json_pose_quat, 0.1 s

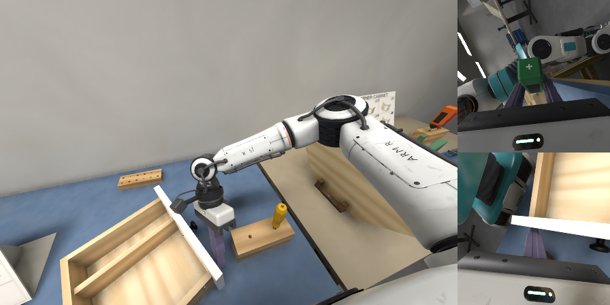R 277 -42 87, -55 4 -83, 78 36 -50, 0. L 70 363 64, -27 -94 -21, 31 12 -94, 42. Base. Camera 151 -25 566, 73 -23 -64, -30 -95 0
{"right": {"position": [0.277, -0.042, 0.087], "rotation": [0.249, -0.545, -0.787, 0.147], "gripper": 0.000}, "left": {"position": [0.070, 0.363, 0.064], "rotation": [0.002, -0.212, -0.748, 0.629], "gripper": 0.042}, "base": [0.000, 0.000, 0.000]}

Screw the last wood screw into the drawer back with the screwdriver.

{"right": {"position": [0.274, -0.036, 0.087], "rotation": [0.259, -0.545, -0.785, 0.140]}, "left": {"position": [0.073, 0.355, 0.064], "rotation": [-0.001, -0.216, -0.747, 0.629], "gripper": 0.032}}
